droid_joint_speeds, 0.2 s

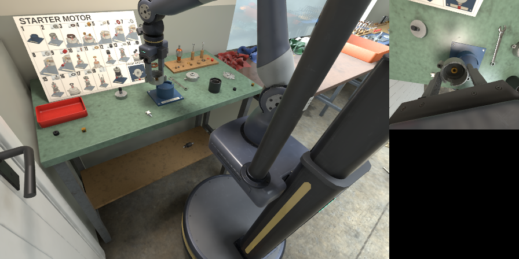R joints -34 32 84 0 64 4, 442 256 966, 0 0 -100, 49 -87 0, 63. Torso joints 482. Base. Camera -227 519 1353, 59 -43 -69, -51 -85 9

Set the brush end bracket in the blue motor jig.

[0.31, -0.12, 0.24, 0.02, -0.12, -1.31, 0.49, 0.000, 0.000, 0.000, 0.00]
